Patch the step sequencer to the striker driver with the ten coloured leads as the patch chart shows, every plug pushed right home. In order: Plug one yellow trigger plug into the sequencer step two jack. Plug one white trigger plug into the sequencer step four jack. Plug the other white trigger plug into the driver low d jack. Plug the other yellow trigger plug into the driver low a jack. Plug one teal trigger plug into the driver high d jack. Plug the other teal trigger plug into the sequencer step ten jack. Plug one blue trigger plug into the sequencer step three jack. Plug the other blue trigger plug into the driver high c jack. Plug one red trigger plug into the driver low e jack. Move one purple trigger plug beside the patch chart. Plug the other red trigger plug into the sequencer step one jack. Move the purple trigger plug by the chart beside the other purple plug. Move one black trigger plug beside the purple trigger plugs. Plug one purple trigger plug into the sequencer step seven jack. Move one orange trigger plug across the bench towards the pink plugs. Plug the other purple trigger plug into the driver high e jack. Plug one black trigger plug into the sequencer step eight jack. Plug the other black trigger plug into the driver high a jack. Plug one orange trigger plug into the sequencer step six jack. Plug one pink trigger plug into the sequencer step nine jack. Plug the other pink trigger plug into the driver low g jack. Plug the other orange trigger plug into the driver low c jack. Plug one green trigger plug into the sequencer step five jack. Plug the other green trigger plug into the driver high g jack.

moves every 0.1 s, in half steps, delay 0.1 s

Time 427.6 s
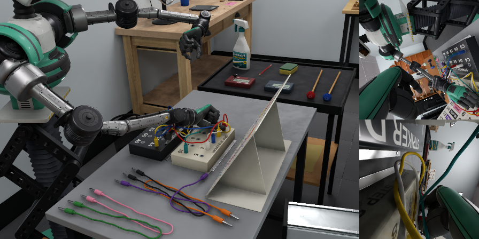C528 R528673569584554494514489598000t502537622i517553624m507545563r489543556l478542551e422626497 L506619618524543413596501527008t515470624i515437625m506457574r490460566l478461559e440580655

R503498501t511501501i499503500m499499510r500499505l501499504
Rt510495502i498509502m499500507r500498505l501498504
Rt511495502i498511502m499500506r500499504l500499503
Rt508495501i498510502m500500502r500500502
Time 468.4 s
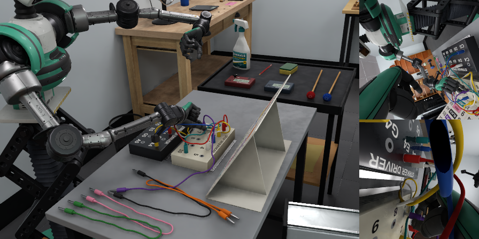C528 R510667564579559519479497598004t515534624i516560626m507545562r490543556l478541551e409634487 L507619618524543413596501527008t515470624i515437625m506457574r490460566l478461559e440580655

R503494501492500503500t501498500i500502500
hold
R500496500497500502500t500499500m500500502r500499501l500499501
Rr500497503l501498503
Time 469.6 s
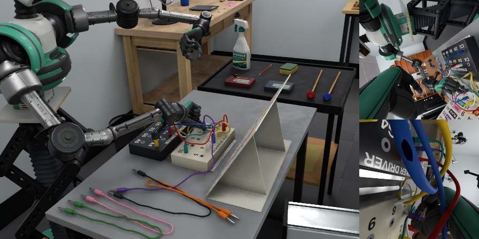C528 R510667564578561517479500598001t515534624i516558626m506543574r490540565l479539559e410633487 L507619618524543413596501527008t515470624i515437625m506457574r490460566l478461559e440580655

Rm500500497r500500497
Ri508463478m500500497r500500497l501501498
Rm500500497l501501498
Rm500500497r500500497l501501498
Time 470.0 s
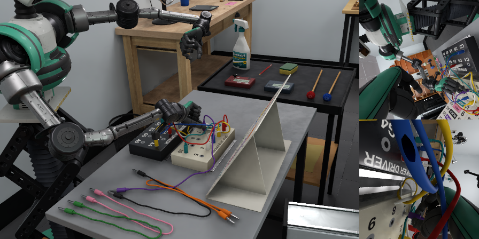C528 R510667564578561517479500598000t515536624i516557626m506544570r490540561l479540555e410633487 L507619618524543413596501527008t515470624i515437625m506457574r490460566l478461559e440580655

Rm500500497r500501497l500500498
R500504500
R500510500m500500497r500501498l500500498
R499516498
R499522498500500500500m500500497r500501498l500501498
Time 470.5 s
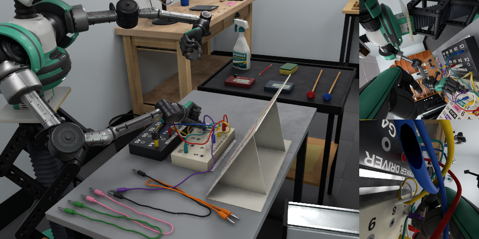C528 R510667564578560517479500598000t515536624i516557626m506544567r490541558l479540553e410633487 L507619618524543413596501527008t515470624i515437625m506457574r490460566l478461559e440580655

R501526497
R502530499
R502532499m500501498r499501499l500501500
R502532499
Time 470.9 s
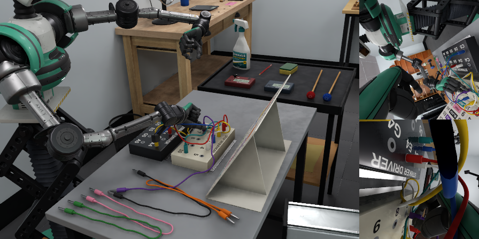C528 R510669564579559517479499598000t514536624i516557626m506544564r490542556l478541551e409634488 L506619618524543413596501527008t515470624i515437625m506457574r490460566l478461559e440580655

R502526499
hold
hold
R502520499
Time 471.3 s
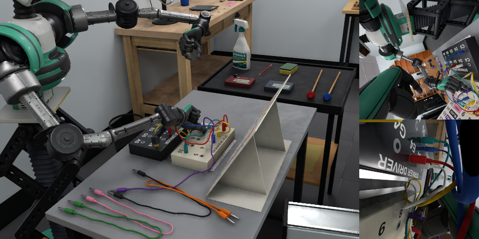C528 R510670564579559517479499598000t513536624i516557626m506545562r490542556l478542551e409634488 L506619618524543413596501527008t515470624i515437625m506457574r490460566l478461559e440580655

R501520497
hold
R501522497
R501524497
R502526499
hold
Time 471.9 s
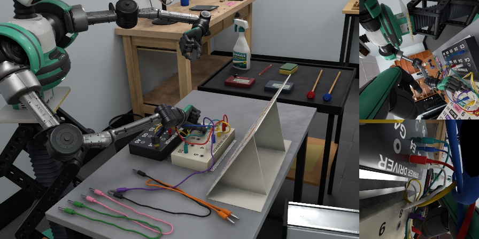C528 R510670564579559517479499598000t513536624i516557626m506545562r490542556l478542551e409634488 L506619618524543413596501527008t515470624i515437625m506457574r490460566l478461559e440580655

hold
hold
R502526499
hold
R501528497
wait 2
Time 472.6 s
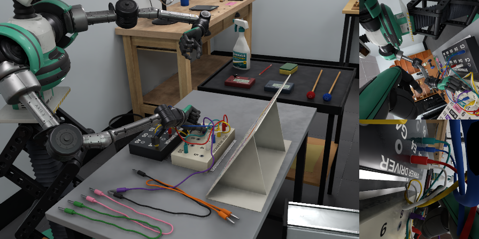C528 R510671564579559517479499598000t511536623i516557626m506545562r490542556l478542551e409634488 L506619618524543413596501527008t515470624i515437625m506457574r490460566l478461559e440580655

hold
R503528498
hold
R502530499
hold
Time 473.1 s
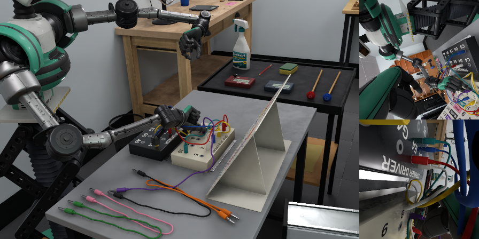C528 R510671564579559517479499598000t511536623i516557626m506545562r490542556l478542551e409634488 L506619618524543413596501527008t515470624i515437625m506457574r490460566l478461559e440580655

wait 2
R502526499
hold
R501526497
R501528497
R501530497
R502532499
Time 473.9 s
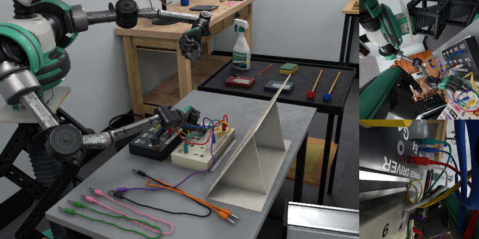C528 R509671564579559517479499598000t510536623i516557626m506545562r490542556l478542551e409634488 L506619618524543413596501527008t515470624i515437625m506457574r490460566l478461559e440580655

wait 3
R503530498
hold
R503532498
hold
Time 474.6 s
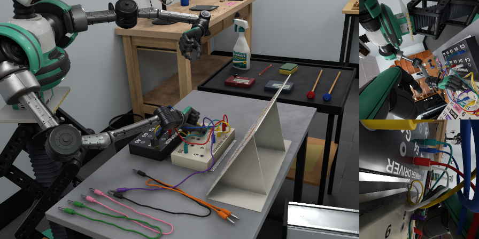C528 R509672564579559518479499598000t507537623i516557625m506545562r490542556l478542551e408634488 L506619618524543413596501527008t515470624i515437625m506457574r490460566l478461559e440580655

hold
R502518499t510527488i506471485
R500506500t504510497i502490496
R501504502t500499500i500501500
Rt500499500
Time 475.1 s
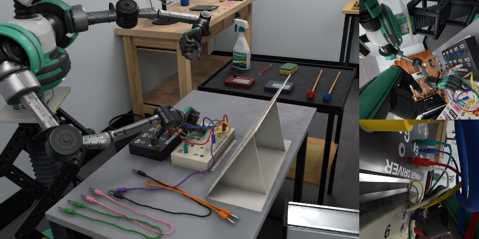C528 R509671564578560517479499598000t507536623i516557625m506545562r490542556l478542551e408634488 L507619618524543413596501527008t515470624i515437625m506457574r490460566l478461559e440580655

Rt500499500i499502500
Rt501499500i500502500
R500502500t502496500i499504500m500500502r500499501l500499501
Rt506496501i500504500r501497503l500500503
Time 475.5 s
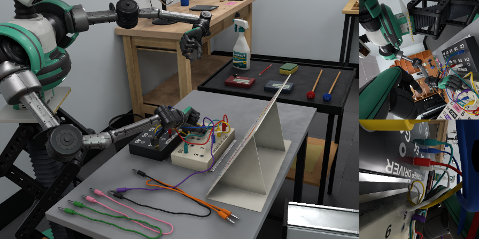C528 R509672564578560517479500598004t506533623i516560626m506545562r490542556l478542551e409634488 L507619618524543413596501527008t515470624i515437625m506457574r490460566l478461559e440580655

Rt506497501m500499507r500498506l500499504
R497500499t506500501i500501500m500499504l501497504
R497498499m500499507r500500503l501498505
R500492500m500500505r500500502
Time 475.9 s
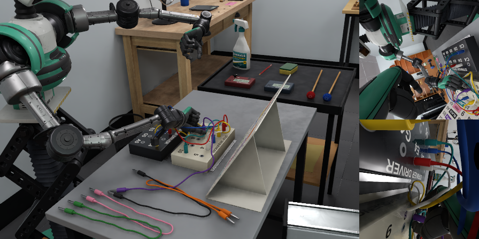C528 R509672564578560517479500598008t513530624i516563626m506544568r490540562l478540556e408634488 L507619618524543413596501527008t515470624i515437625m506457574r490460566l478461559e440580655

R503486501t502500500m500500505r500500502
R506482501r500500502l500500502
R507480500m500500502r500500502
R507480500r500500502
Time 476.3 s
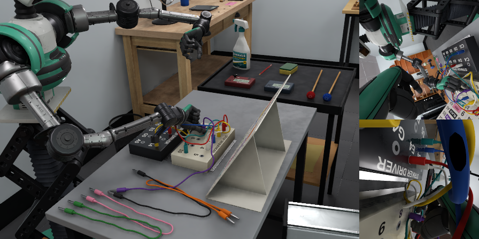C528 R510669564578561517479500598008t515531624i516563626m506543573r490540564l478539559e409634487 L507619618524543413596501527008t515470624i515437625m506457574r490460566l478461559e440580655

R506484501r500500502
Rl501500500
R501496502
hold
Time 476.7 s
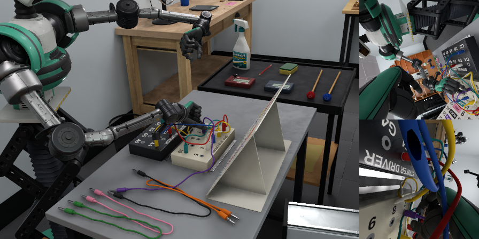C528 R511667564578561517479500598008t515531624i516563626m506543574r490540566l479539560e410633487 L507619618524543413596501527008t515470624i515437625m506457574r490460566l478461559e440580655

hold
Rt500502500i500496500
Rt500504500i500494500
Rt500504500i501494500
Rt500504500i500498499
R499500498t499500500i501497499
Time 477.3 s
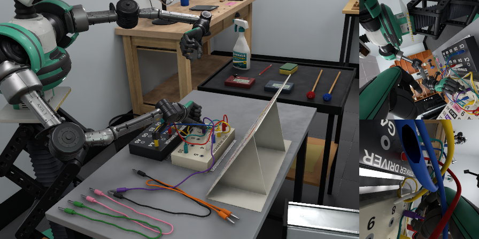C528 R511667564578561517479500598003t515533624i516560626m506543574r490540566l479539560e410633487 L507619618524543413596501527008t515470624i515437625m506457574r490460566l478461559e440580655

Rt501513495i502483494m500500499r500500499l500500499
Rt503527488i506470486m500500497r500500497l500500497
Rt505536481i508462478
Rm500500497r500500497
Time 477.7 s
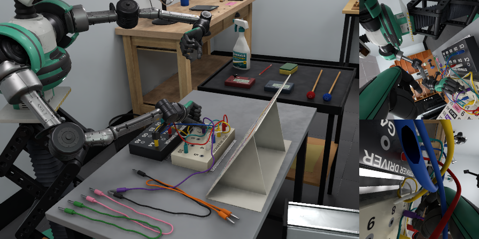C528 R511666564578560517479500598000t514537623i516557625m506544573r490540565l479539559e410633487 L507619618524543413596501527008t515470624i515437625m506457574r490460566l478461559e440580655

Rm500500497r500500497l501501497
Rt504532483m500500497
Ri507466479m500500497r500500497
Rm500500497r500501497l500500498
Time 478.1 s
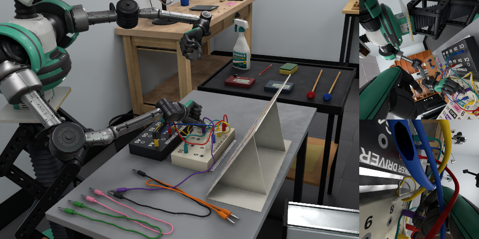C528 R511666564578560517479499598000t516539623i516554625m506544569r490540561l479540555e410633487 L507619618524543413596501527008t515470624i515437625m506457574r490460566l478461559e440580655

R500500500500500500500
Rt504532483i507465479m500500497r500501497l500500498
hold
Rt504533483m500500497r500501498l500501498
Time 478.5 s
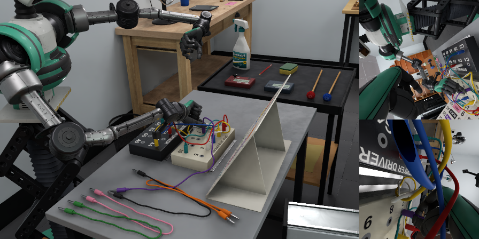C528 R511666564578560517479499598000t516539623i517554625m506544566r490541558l479540553e410633487 L507620618524543413596501527008t515470624i515437625m506457574r490460566l478461559e440580655

R500500500500500500500
hold
Rt504534482i508465478m500501499r499502499l500501499
hold
Rt504533483
Rt503529486i506469482m500500501r500500501l500500501
Rt501514495i503485493m500500502r500497503
Rt500497500i500503499m500499506r500498505l501498505
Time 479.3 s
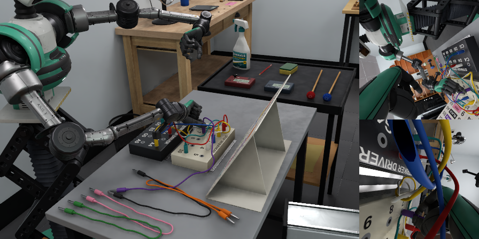C528 R511666564578560517479499598000t516539623i516554625m507545563r490543556l478542551e410633488 L507619618524543413596501527008t515470624i515437625m506457574r490460566l478461559e440580655

Rt499492501i498509500m500499510r500498508l501497507
Rt499491501i498510501l501498506
Rt499492501i498509501l500499504
Rt500497501i500503501r500500502
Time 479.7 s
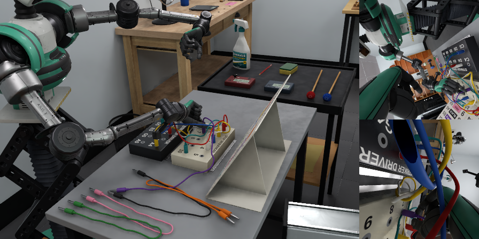C528 R511666564578560517479499598005t515533624i516561625m507544573r490540564l479539557e410633488 L507619618524543413596501527008t515470624i515437625m506457574r490460566l478461559e440580655

Rt500501500i500499500r500500502l500500501
hold
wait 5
R497500499498500501500
R499504498496500501500
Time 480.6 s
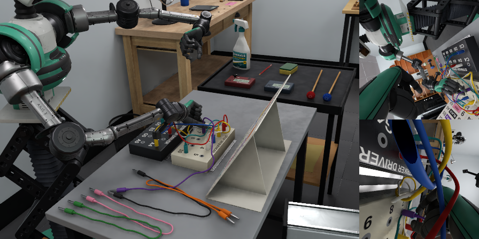C528 R511666564578560517479499598007t515531624i515563625m507544574r490540566l478539559e411633488 L507619618524543413596501527008t515470624i515437625m506457574r490460566l478461559e440580655

R502506499
hold
R500500500500502500500
hold
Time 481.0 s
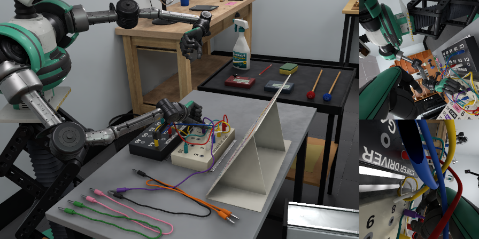C528 R511667564578560516479501598007t515531624i515563625m507544574r490540566l478539559e411633488 L507619618524543413596501527008t515470624i515437625m506457574r490460566l478461559e440580655

hold
Rt500503500i500497500
Rt500505500i501495500
Ri501495500
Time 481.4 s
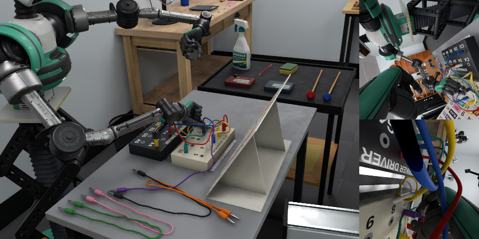C528 R511667564578560515480501598004t515533624i515561626m507544574r490540566l478539559e411633488 L507619618524543413596501527008t515470624i515437625m506457574r490460566l478461559e440580655

Rt500504500i501495500
Rt500501500i500498500
Rt501511496i502488495m500500499r500500498l501500499
Rt502520492i503480491m500500497r500500497l501500497
Rt503522491i504478490
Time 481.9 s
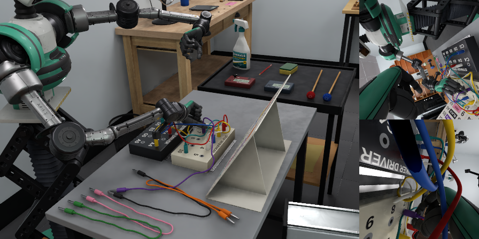C528 R511667564578560515480501598000t515536624i516558625m507544573r490540565l479539559e411633488 L507619618524543413596501527008t515470624i515437625m506457574r490460566l478461559e440580655

Rt504524490i505476489m500500497r500500497
Rt505525488i505473486m500500497r500500497l501501498
Rt505528486i506471484m500500497l501501498
Rt505529484i507470482m500500497r500500497l501501498
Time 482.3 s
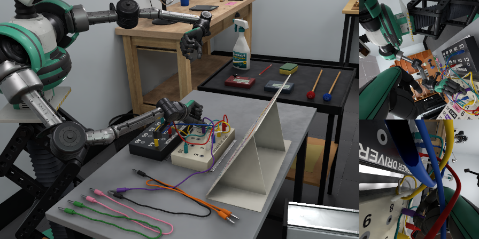C528 R512666564579560515480501598000t515542622i517553624m507544569r490540562l479540555e411632488 L507620618524543413596501527008t515470624i515437625m506457574r490460566l478461559e440580655

Rt505529484i507470482m500500497l500500498
Ri506471482
R494502499t503519490i504480489m500500501r500501500l500499500
R496500501t502501499i501498498m500501503r500501504l500500503
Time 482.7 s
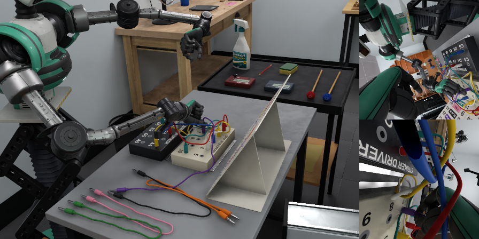C528 R513666564579560515480501598000t514544621i517551623m507544566r490540559l479540553e411632488 L507620618524543413596501527008t515470624i515437625m506457574r490460566l478461559e440580655

Rt501488503i498510502m499499507r500500504l500499503
Rt501486503i498513502r500499504
Rt501485503i498513503r500500502l500500502
Rt500493501m500500502r500500502l500500502
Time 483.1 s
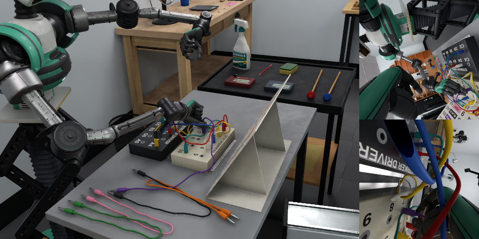C528 R512666564578560515480501598003t515534624i516560625m506543573r490540564l479539556e411632488 L507619618524543413596501527008t515470624i515437625m506457574r490460566l478461559e440580655

Rt500499500i500501500r500500502
Rr500500502l500500502
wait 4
R497500499l501500500
R496504501500508500500
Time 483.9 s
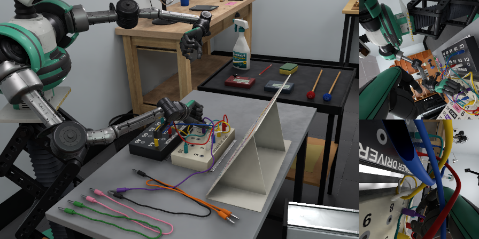C528 R512666564578560515480501598008t515531624i516563625m506544575r490540566l478539559e411632488 L507619618524543413596501527008t515470624i515437625m506457574r490460566l478461559e440580655

R497506502500518500500
R496506505500526500500
R496504505500532500500
R495508503500534500500
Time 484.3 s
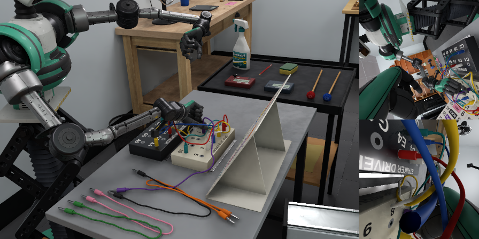C528 R512667565579561505493501600008t515531624i516563625m506544575r490540566l479539559e408636490 L507619618524543413596501527008t515470624i515437625m506457574r490460566l478461559e440580655

R498508504502534499500
R498506504501534497500
R497506502499534498500
R497506502500532500500e472526551
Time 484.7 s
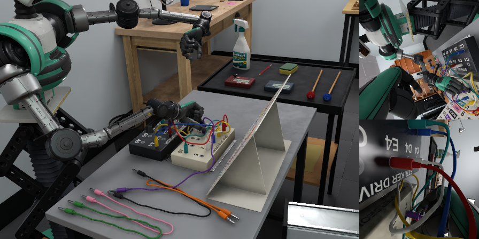C528 R511669565579560489514500599008t515531624i516563625m506544575r490540566l479539559e403641497 L507619618524543413596501527008t515470624i515437625m506457574r490460566l478461559e440580655

R497504502500526500500e485514535
R498502501499514498500
hold
hold
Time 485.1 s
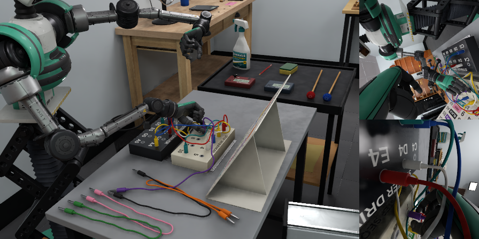C528 R511670564576560475531500595008t515531624i516563625m506544575r490540566l479539559e400645505 L507619618524543413596501527008t515470624i515437625m506457574r490460566l478461559e440580655

hold
Rt500502500i500499500
Rt500504500i500497500
hold
Rt500504500i500496500
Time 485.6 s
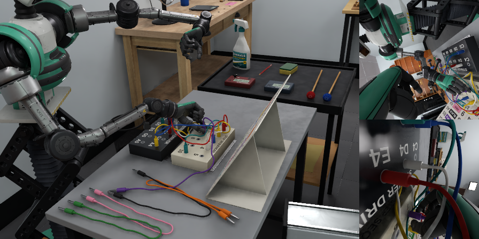C528 R511670564576560475531500595006t515532624i516562625m506544575r490540566l479539559e399645505 L507619618524543413596501527008t515470624i515437625m506457574r490460566l478461559e440580655

Ri500496500
Rt500505499i501495499
Rt502520493i504480492m500500497r500500497l500500498
Rt504534484i507467483
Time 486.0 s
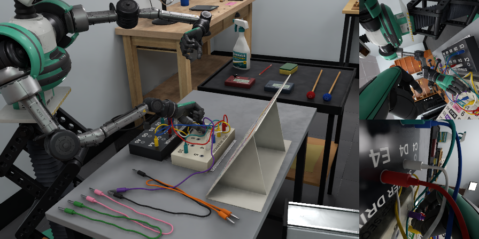C528 R511670564576560475531500595002t515535624i516560626m506544574r490540566l479539559e399645505 L507619618524543413596501527008t515470624i515437625m506457574r490460566l478461559e440580655

Rt505537480i507464479m500500497r500500497l501500497
Rm500500497r500500497
Rm500500497r500500497l501501498
Rm500500497r500500497l500500498
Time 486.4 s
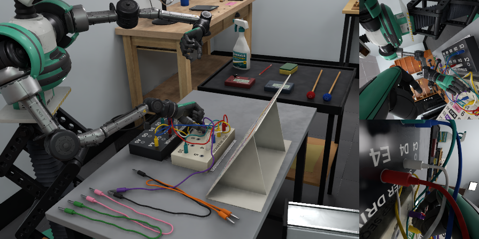C528 R511670564576560475531500595000t515537624i516559625m506544570r490540562l480539556e400645505 L507619618524543413596501527008t515470624i515437625m506457574r490460566l478461559e440580655

R498500501m500500497r500500497l500500498
hold
Rt505536481i508464480m500500497r500501497l500501498
hold
R498496501m500500497l500501498e505498497
R498494501i508463479m500500497r499501498e507496493
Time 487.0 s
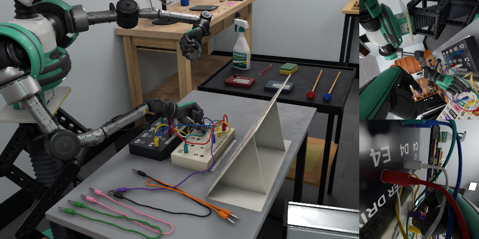C528 R511670564576560475531500595000t515537624i516559625m506544566r491541558l479540553e399645505 L507619618524543413596501527008t515470624i515437625m506457574r490460566l478461559e440580655

R498490501e507496493
R498486501
R498484501m500501499r500502499l500501499
R498484501
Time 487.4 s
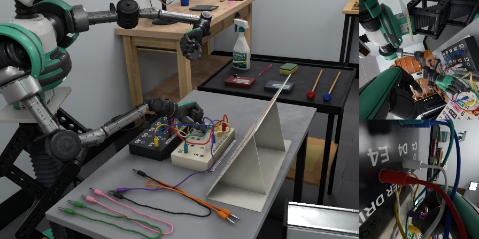C528 R511669564575561475532500595000t516537624i516559625m506544563r490542556l479541551e401644503 L507620618524543413596501527008t515470624i515437625m506457574r490460566l478461559e440580655

hold
hold
hold
hold
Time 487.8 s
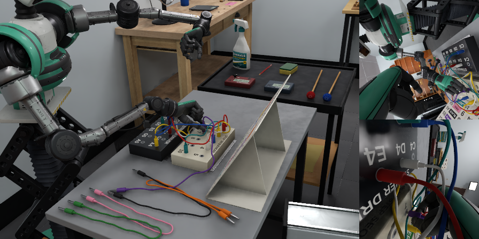C528 R511668564576560475532500595000t517537624i516559625m506545562r490543556l478542551e401644503 L507620618524543413596501527008t515470624i515437625m506457574r490460566l478461559e440580656

R498496501t503535482
R498500501t502526488i505472486m500500502r500499502l500499501
Rt500507497i502491496m500499507r500498507l501498505
R497500499t499494500i499504500m500497508r500498506l501497506
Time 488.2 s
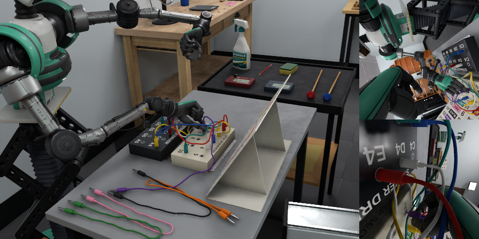C528 R511668564576560475531500595000t516537624i516559625m506545563r490542557l478541551e401644503 L507619618524543413596501527008t515470624i515437625m506457574r490460566l478461559e440580655

Rt498492500i498506500m500499508r500499508l501499507
Rt498492501i498507501m500500505
Ri499504501m500501503r500499503
Rt500498500i500501500m500500502r500500501l500500501
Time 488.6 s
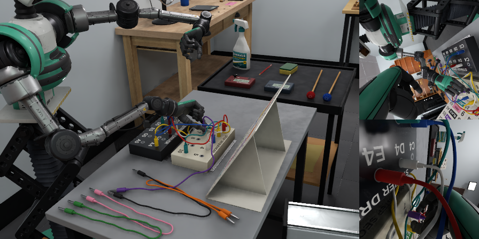C528 R511668564576560475531500595011t515529624i515565626m507543573r490541565l479539559e401644503 L507619618524543413596501527008t515470624i515437625m506457574r490460566l478461559e440580655

Rt500501500
hold
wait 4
R496504501
R492508503500502500500
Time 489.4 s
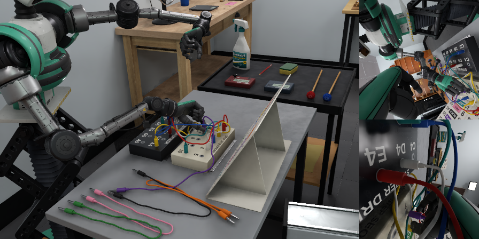C528 R511668564576560475532500595010t515529624i515565625m507543574r490540566l479539559e401644503 L507619618524543413596501527008t515470624i515437625m506457574r490460566l478461559e440580655

R491510504
R493512505
R497512502
R502512499
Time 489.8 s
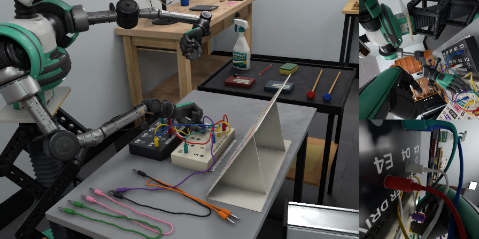C528 R509671565576560474532500595010t515529624i515565625m507543574r490540566l479539559e399645504 L507619618524543413596501527008t515470624i515437625m506457574r490460566l478461559e440580655

R508508497
R512502497
R514500495
R514500495
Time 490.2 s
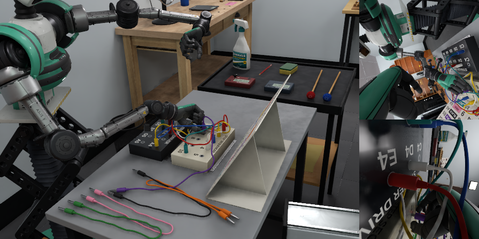C528 R511672564576560474532500595010t515529624i515565625m507543574r490540566l479539559e400644504 L507619618524543413596501527008t515470624i515437625m506457574r490460566l478461559e440580655

R514498495i500499500
R512496497500500500500
R509496496
R505492497m499501501
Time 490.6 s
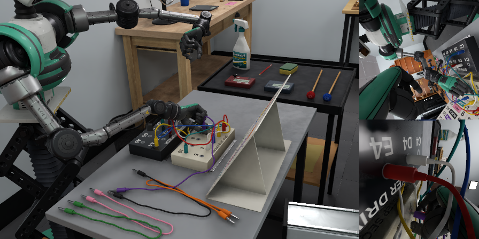C528 R513672564576560474532500595010t515529624i515564625m507543573r490540566l479539559e402644504 L507619618524543413596501527008t515470624i515437625m506457574r490460566l478461559e440580655

R503486498
R502482496
R496484498m500500501
R491488501m500500501
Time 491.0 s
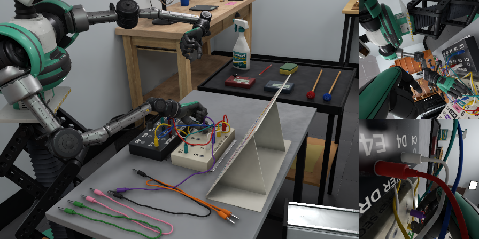C528 R513669563576560474532500595010t515529624i515564625m506544574r490540566l479539559e402643504 L507619618524543413596501527008t515470624i515437625m506457574r490460566l478461559e440580655

R486494505
R486498505
R491500504
hold
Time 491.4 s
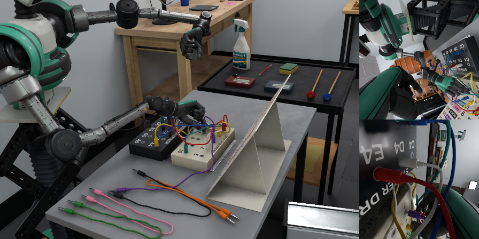C528 R511668564576560474532500595010t515529624i515564625m506544575r490540566l479539559e401644504 L507619618524543413596501527008t515470624i515437625m506457574r490460566l478461559e440580655

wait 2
Rt501503499i500497499m500500499
Rt501507498i501493498m500500498r500500499l500500499
Rt500502500i500498500m500500499r499500500l500500501
Rt500505499i500495499m500500499r500500499l500500499
